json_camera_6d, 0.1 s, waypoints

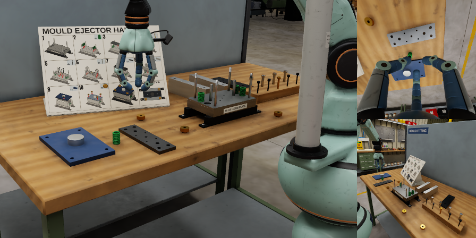R -110 -92 1105, -3 94 34, -3 34 -94, 29, tips 0 -22 147, 19 11 147, -20 11 147. Base. Camera 1380, 4 -94 -35
{"arm": {"position": [-0.110, -0.092, 1.105], "rotation": [0.999, 0.037, -0.017, -0.029, 0.342, -0.939], "gripper": 0.029, "thumb": [0.000, -0.022, 0.147], "index": [0.019, 0.011, 0.147], "middle": [-0.020, 0.011, 0.147]}, "base": [0.000, 0.000, 0.000]}

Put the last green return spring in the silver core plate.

{"arm": {"position": [-0.116, -0.088, 1.106], "rotation": [0.999, 0.044, -0.014, -0.028, 0.340, -0.940], "gripper": 0.031, "thumb": [0.000, -0.025, 0.147], "index": [0.021, 0.012, 0.147], "middle": [-0.022, 0.012, 0.147]}, "base": [0.000, 0.000, 0.000]}
